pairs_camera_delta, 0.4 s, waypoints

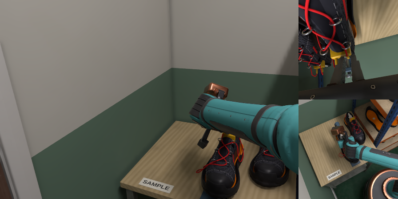R 269 110 943, 46 34 82, -84 -15 53, 13. Camera 615, -7 -93 -36

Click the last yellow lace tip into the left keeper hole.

position x=+0 y=-1 z=-1 rotation rx=+0.1 ry=+0.0 rz=+0.0 grip=-13
